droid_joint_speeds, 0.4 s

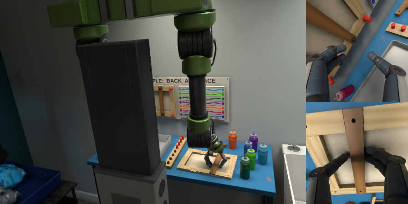R joints -10 -3 80 -38 -89 -71, 414 -230 24, 0 0 -100, 6 100 0, 39, tips 0 -28 145, 12 28 146, -12 28 146. L joints 11 12 93 30 -102 5, 642 222 243, 72 -26 -64, -68 -44 -59, 46, tips 0 32 145, 12 -31 147, -12 -31 147. Torso joints 835. Base. Camera -768 -419 805, 87 40 -30, 39 -92 -10

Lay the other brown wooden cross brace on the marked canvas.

[0.00, -0.03, 0.14, 0.00, -0.08, -0.09, 0.66, 0.000, -0.002, 0.003, 0.000, 0.000, 0.000, 0.000, 0.000, 0.000, 0.00, 0.00, 0.00, 0.00, 0.00, 0.00, 0.63, 0.000, 0.000, 0.000, 0.000, 0.000, 0.000, 0.000, 0.000, 0.000, 0.000, 0.000, 0.000, 0.000]
